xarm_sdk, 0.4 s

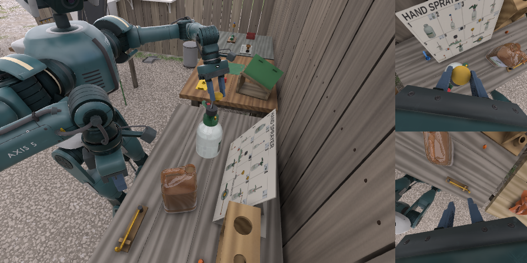R 361 -333 338, -1 0 -100, 64 -77 -1, 31. L 518 100 336, 30 -26 -92, -64 -77 1, 40. Base. Camera 594 -553 746, -16 72 -68, 97 25 3
right.set_servo_cartesian([360.6, -333.3, 337.9, -179.5, 0.3, 39.9])
right.set_gripper_position(239)
left.set_servo_cartesian([518.5, 99.5, 335.7, 179.3, -23.7, -39.3])
left.set_gripper_position(309)
base.move(0.0, 0.0, 0.0)

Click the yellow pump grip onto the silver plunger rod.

right.set_servo_cartesian([360.6, -333.3, 338.2, -179.5, 0.3, 39.9])
left.set_servo_cartesian([501.5, 113.9, 332.2, 179.3, -24.1, -39.3])
left.set_gripper_position(8)
base.move(0.1, 0.1, 0.0)
